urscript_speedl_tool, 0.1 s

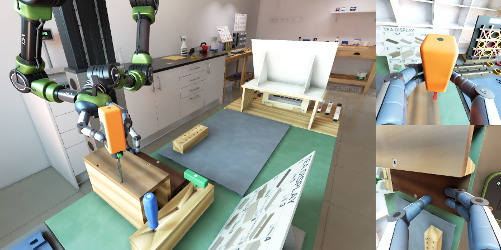R -212 432 622, 38 85 -37, -76 51 40, 26, tips 0 -22 145, 12 22 147, -12 21 147. L -184 233 409, 59 39 -71, -77 -1 -64, 35, tips 0 24 143, 12 -28 147, -12 -27 147. Base. Camera 534, -1 46 89, 100 1 0

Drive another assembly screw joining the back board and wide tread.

speedl(in_tool([0.000, 0.000, 0.000, 0.00, 0.00, 0.00]), a=5) # right
rq_move(170) # right
set_thumb([0.000, 0.000, 0.000]) # right
set_index([0.000, 0.000, 0.000]) # right
set_middle([0.000, 0.000, 0.000]) # right
speedl(in_tool([0.000, 0.000, 0.000, 0.00, 0.00, 0.00]), a=5) # left
rq_move(214) # left
set_thumb([0.000, 0.000, 0.000]) # left
set_index([0.000, 0.000, 0.000]) # left
set_middle([0.000, 0.000, 0.000]) # left
set_base([0.000, 0.000, 0.00])
